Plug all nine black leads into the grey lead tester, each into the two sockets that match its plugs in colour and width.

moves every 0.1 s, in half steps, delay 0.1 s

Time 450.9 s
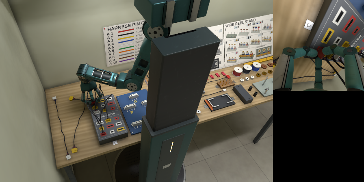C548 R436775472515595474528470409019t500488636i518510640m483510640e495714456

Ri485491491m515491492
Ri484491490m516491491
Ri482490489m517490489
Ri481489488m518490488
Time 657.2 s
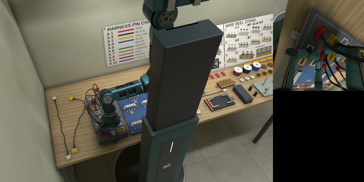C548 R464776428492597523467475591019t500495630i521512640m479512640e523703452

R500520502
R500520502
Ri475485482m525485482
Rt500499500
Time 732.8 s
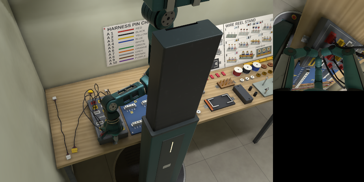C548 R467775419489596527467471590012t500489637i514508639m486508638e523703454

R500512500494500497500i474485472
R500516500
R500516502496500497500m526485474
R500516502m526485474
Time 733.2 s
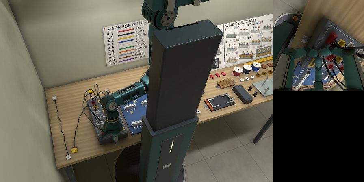C548 R467776419489596525468473591012t500489637i514508638m486508638e523703454

R500518502
R500516502
R500514500
hold
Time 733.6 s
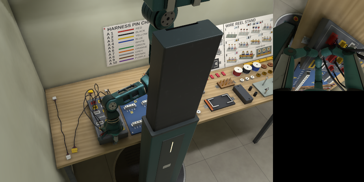C548 R467777419489597524468474591012t500489637i514508637m486508637e523703454

hold
R498500500500500500500
hold
hold
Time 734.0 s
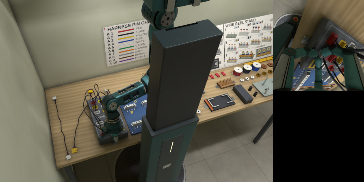C548 R467777419489596524468474591012t500489637i514508638m486508638e524703454

hold
R500500500
hold
hold
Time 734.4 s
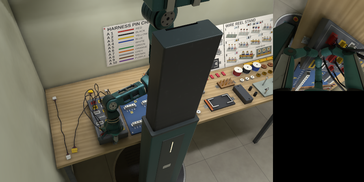C548 R467777419489597524468474591012t500489637i514508638m486508638e524703454

Ri474485474
Rt500497500i476486474m524486475
R500504500498500498500t500492500i480489476m519489477
R500512500496498497500t500489500i484491478m516491478
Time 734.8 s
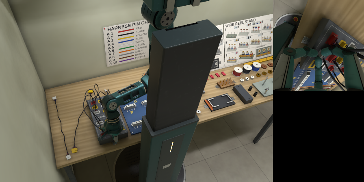C548 R467777419489597523468474591013t500487637i514508638m486508638e524703454

R500512500495498495500t500490501i485491479m514492479
R500508500491500494500t500490503i486492482m514492482
R500506498491500494500t500490504i487492484m513492484
R500506498491498494500t500490505i487493487m513493486
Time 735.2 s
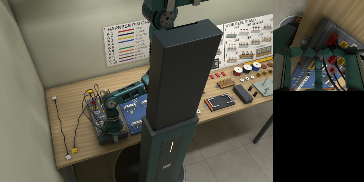C548 R467778420491598517467480592019t500481633i514508632m485509633e524703454

R500504498495498495500t500490505i488493489m512493487
R500504498499500496500t500491506i489494492m512493489
Ri490494493m511493489
Rt500492506i491495494m511494490
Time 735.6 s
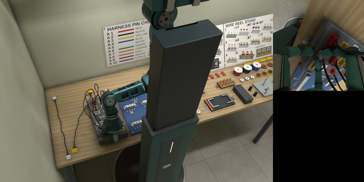C548 R467778420492599513467485593021t500477634i514508630m485509633e524703453

R500506498t500493506i492495495m510494491
Rt500493507i492496497m509495492
Ri493496498m509495493
Rt500493507i494497499m508495494
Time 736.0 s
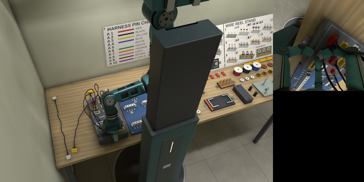C548 R467778419493599513467485593022t500477635i514508631m485509633e524703453

Ri495497500m507496495
Ri496498500m506496496
Rt500492506i497499500
Ri498499500m505497497
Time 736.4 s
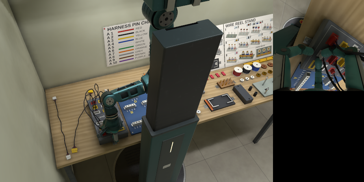C548 R467777419493599513466485593021t500477636i514508634m485509633e524703453

Ri500500501m504498498
Rt500493506i501500501m503498499
Ri502501502m502499500
Rm501500500
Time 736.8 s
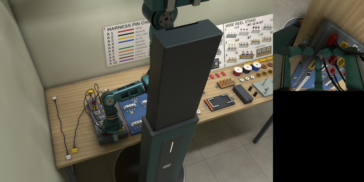C548 R467777419493599513467485593021t500477636i515508634m485509633e524703453

Ri503502502m500500501
Rt500492506i504502502m499501501
Ri505503502m498501501
R500492498510500502500i506503502m496502502
R502466498521500508500m496502502
R512462490519500508500i503502501
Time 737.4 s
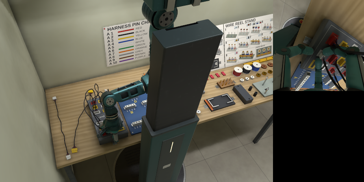C548 R467776419492599515467483593028t500474639i519511636m483510635e524703453

R526476480t500504497m498501501
R544486482t500507495i501500500
R559486490t500506495i499499499
R570482509
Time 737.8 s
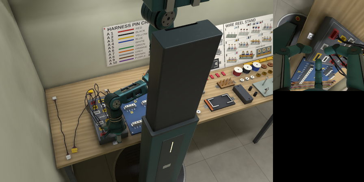C548 R472770416489597524468474591032t500474639i522512637m481511636e526703457

R575478526
R554484526
R524494513
hold
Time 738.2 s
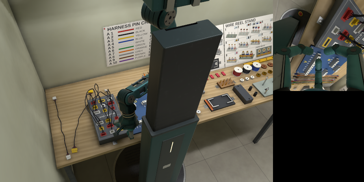C548 R486766420489597523467474591030t500477636i520512636m480511636e535700467

hold
hold
hold
R517488519498496498500t500499500
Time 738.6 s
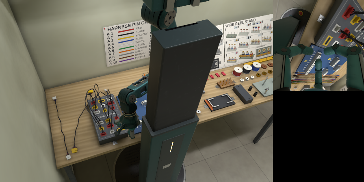C548 R487766420489597523467474591030t500477636i520512636m480511636e536700467

R536476539499492494500t500503499i496497498m504497498
R554466561499484492500t500502500i498499500m501499500
R563460577503476492500t500503499i496498498m504497498
R559462588511464496500t500507497i491495495m509495495
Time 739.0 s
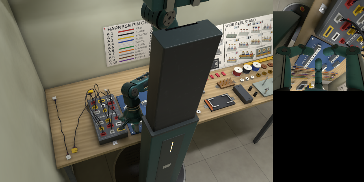C548 R494762428491597522460476589025t500478636i518510635m482510636e544697471

R549470596520456502500t500500501i501500501m499501501
R532478601530452503500
R515484604538450503500t500496502
R502490602541452499500
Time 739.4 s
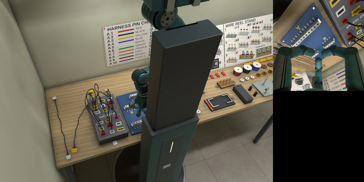C548 R504754448483594530436466569022t500480636i516509635m484509635e561688473

R494492599543454498500
R489494594546456494500
R482496588547456490500
R473498582548460484500
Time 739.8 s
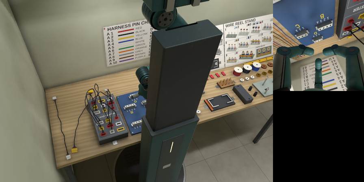C548 R504752469471582549417452530026t500479637i518511636m482511636e567685468

R468500577546462480500
R458500572545464474500
R451502568545468468500
R437508564540470461500
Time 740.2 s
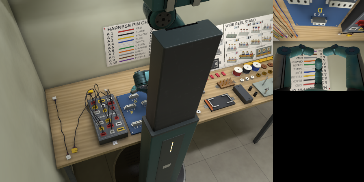C548 R498752486465568564408463490026t500479637i518511636m482511636e564689459

R428512562533470455500
R419516562523468453500
R415520562515468454500
R418520558505464452500
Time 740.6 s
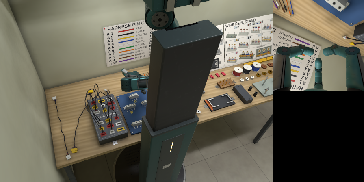C548 R484754500470563571407498463026t500479637i518511636m482511636e548698448

R424520551498460453500
R430520538494456456500
R436518525491452460500
R443518512491450462500
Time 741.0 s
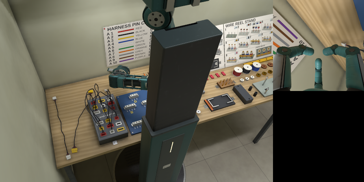C548 R468759511474573563426527438026t500479637i518511636m482511636e531702446

R447516502490450464500
R450516493492448466500
R455518488492448468500
R459520482493448470500
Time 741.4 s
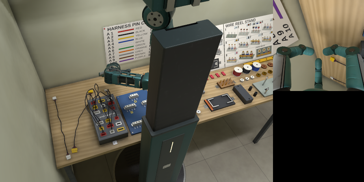C548 R457763511476585547464537414026t500479637i518511636m482511636e524703448

R462522477495446473500
R464524473495444473500
R467526472496444475500
R467526468498442477500
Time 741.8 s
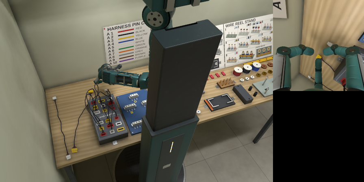C548 R448768506479592534509536407026t500479637i518511636m482511636e521704449

R469526468500444480500
R476520475501458486500
R485514483501474492500
R493506493500486498500
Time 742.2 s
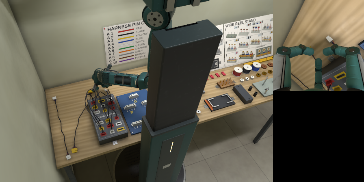C548 R442774500482595526549531419026t500479637i518511636m482511636e520704449

hold
R502500500
hold
hold
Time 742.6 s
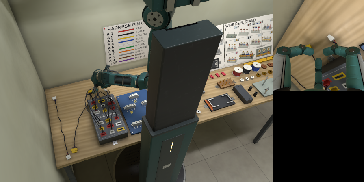C548 R441775499482595525554531422026t500479637i518511636m482511636e520704449

hold
R516498503492514509500
R529498507484528519500
R533500508482534523500
R533502506482532521500
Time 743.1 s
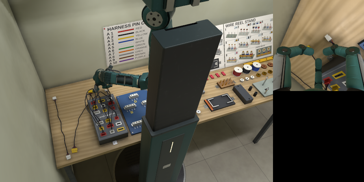C548 R444774499477595522544530415026t500479637i518511636m482511636e523703448

R530506505484528519500
R525508507487524518500
R521508506492516511500
R516508503
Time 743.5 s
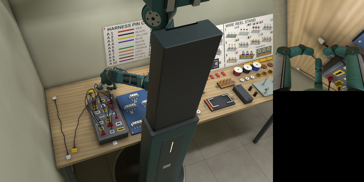C548 R450775500467593516520523405026t500479637i518511636m482511636e527703445

R510506502500502500500
R504502501
hold
hold
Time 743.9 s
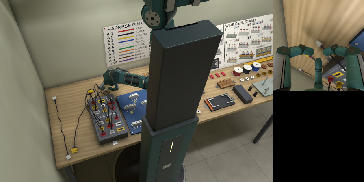C548 R452777501466593516516522404026t500479637i518511636m482511636e528703444

R497514508496496499500
R494528513494494501500
R493532515
R494530511
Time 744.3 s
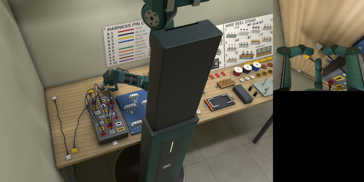C548 R452780503465593512519520404026t500479637i518511636m482511636e526703445

R497524508
R497518504
R498512502
R498506502
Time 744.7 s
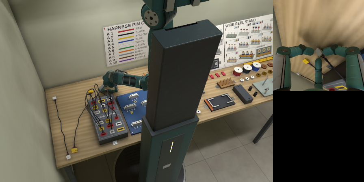C548 R451785504465593512519520404026t500479637i518511636m482511636e522703447

R500504502
hold
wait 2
Rt500506500i495497500m505497500
Ri491495500m509495500
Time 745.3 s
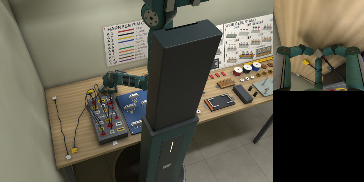C548 R451786504465593512519520404026t500479637i518511636m482511636e521703447

Rt500505500i496497500m504497500
Rt500504500i500500499m500500499
Rt500504500i500500499m500500499
R500500500t500499500i498499499m502499499
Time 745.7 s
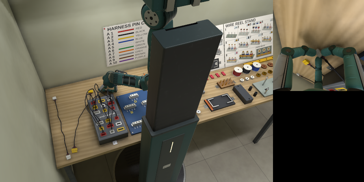C548 R451786504465593512519520404015t500485637i514508637m486508637e521703447

Rt500502497i493496496m507496496
Rt500506494i487493491m513493491
Rt500512491i481489484m519489484
Ri480488483m520488483
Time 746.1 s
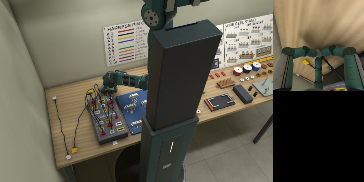C548 R451786504465593512519520404013t500489634i514508637m486508637e521703447

Rt500505497
Rt500500501
hold
Ri481489484m519489484
Rt500499501i482489485m518489485
Rt500499501i482490486m518490486
Rt500499501i483490486m517490486
Rt500499501i483490487
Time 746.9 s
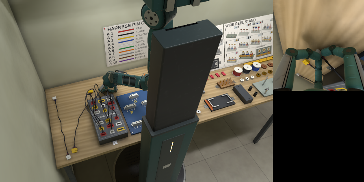C548 R451786504465593512519520404008t500496630i514508637m486508637e521703447

Rm517490487
Rt500499500
hold
Rm516491487
Rm517490487
Rt500501500i483490486m517490486
Rt500501499i482490485m518490485
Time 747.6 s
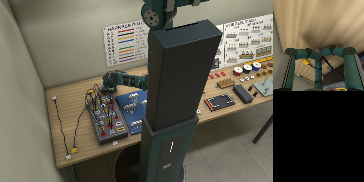C548 R451786504465593512519520404008t500496630i514508637m486508637e521703447

hold
hold
Ri483490486m517490486
Rt500500501
hold
hold
hold
Rt500499500
Ri484491487m516491487
hold
hold
Rt500501500i483490486m517490486
Rt500501499i482490485m518490485
hold
Ri482490486
Ri483490486m517490486
Rt500500501
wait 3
Rt500499500i483490487m516490487
Ri484491487
Rt500499500m516491487
hold
Rt500501499i483490486m517490486
Ri482490485m518490485
hold
hold
R500494500
R500486500
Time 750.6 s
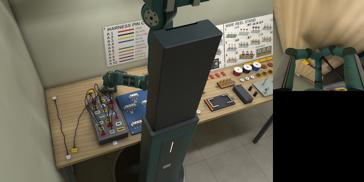C548 R451786504465593512519520404008t500496629i514508637m486508637e521703447

R500478500
R500474500501498496500
R498478500505492483500i482490486
R498482498510486469500m517490486
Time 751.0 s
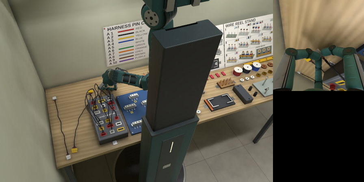C548 R451781504468594513521520404008t500496629i514508637m486508637e523703446

R495478495510482459500
R494470491502482456500
R495460481486486463500i483490486
R497452471471492472500
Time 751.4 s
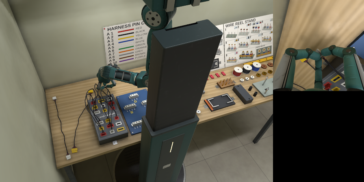C548 R451776503494599514538515409008t500496629i514508637m486508637e518704450

R498454453457496478500
R498462435450502483500
R493482417452506483500t500499501
R489500406456506484500
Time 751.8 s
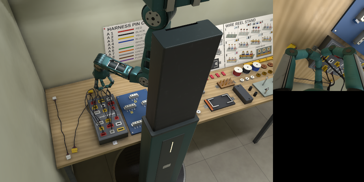C548 R450767490509598483539481410008t500496629i514508637m486508637e511703453

R493518403466506488500
R504530409474504489500t500502499i481489485m519489485
R511528431483502493500t500503499
R508518457490500498500
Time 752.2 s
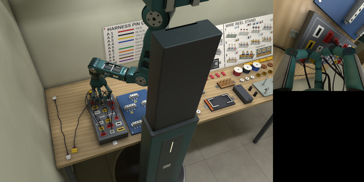C548 R450771469518590461534457416008t500496630i514508637m486508637e507703454

R504510478i481489486m519489486
Rt500500501i482490487m518490487
Rt500498502i483490488m517490488
Rt500491507i495497498m505497498
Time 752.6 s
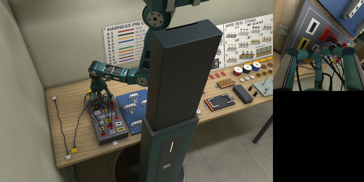C548 R451772466518589458534454418006t500498630i514508638m486508638e508703454

Ri494496497m506497497
Ri493496496m507496496
Ri492495495
Rm508495495
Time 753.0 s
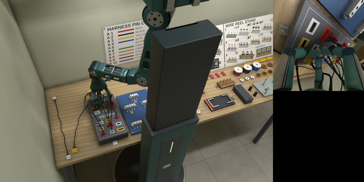C548 R451772466518589458534454418012t500489636i514508639m486508639e508703454

Ri491495494m509495494
Ri490494494m510494494
Ri489494493m511494493
Ri488493492
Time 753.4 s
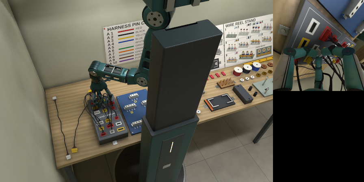C548 R451772466518589458534454418012t500489636i514508639m486508639e508703454

Rm512493491
Ri487492491m513493491
Ri486492490m514492490
Ri485492489
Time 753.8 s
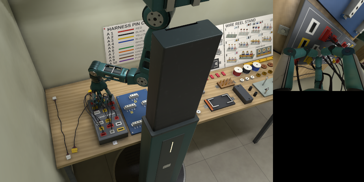C548 R451772466518589458534454418012t500489636i514508639m486508639e508703454

Rm515491489
Ri484491488m516491488
Ri483490487m516491487
Ri483490486m517490486
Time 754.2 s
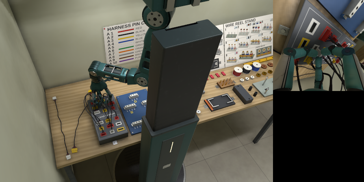C548 R451772466518589458534454418012t500489636i514508639m486508639e508703454

Ri482490486
Ri482489485m518490485
Ri481489484m519489484
Ri480489483
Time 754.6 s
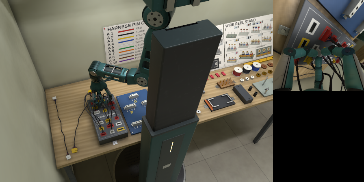C548 R451772466518589458534454418012t500489636i514508639m486508639e508703454

Ri480488482m520488483
Ri479488482m521488482
Ri479488481m521488481
Ri478487480m522488480
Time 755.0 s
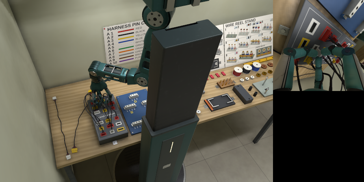C548 R451772466518589458534454418012t500489636i514508639m486508639e508703454

Ri478487479
Ri477487478m523487479
Rm523487478
Ri476486477m524486477
